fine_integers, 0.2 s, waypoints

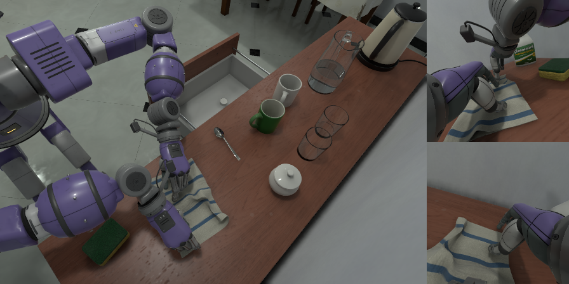R 634 193 862, 26 24 -94, 95 -24 20, 28, tips 15 17 124, 15 77 125, 7 44 74, -10 40 66. L 508 227 867, 34 -42 -84, -88 17 -44, 26, tips 16 -19 124, 15 -77 125, 6 -44 74, -10 -41 65. Camera 728 101 1545, -32 41 -85, 70 71 8
63410,19259,86197,-23951,-19215,-5590,2849,1537,1677,12433,1527,7693,12540,652,4359,7398,-986,4034,6595,50778,22732,86711,-18105,23911,-8748,2605,1559,-1918,12380,1495,-7658,12524,639,-4389,7412,-1037,-4065,6549

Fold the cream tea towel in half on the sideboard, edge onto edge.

64423,19041,86097,-23968,-19213,-5604,2836,1490,1698,12444,1524,7676,12538,654,4360,7409,-984,4033,6605,50409,22931,86611,-18129,23882,-8744,3036,1445,-1479,12501,1490,-7644,12525,639,-4392,7425,-1037,-4064,6521
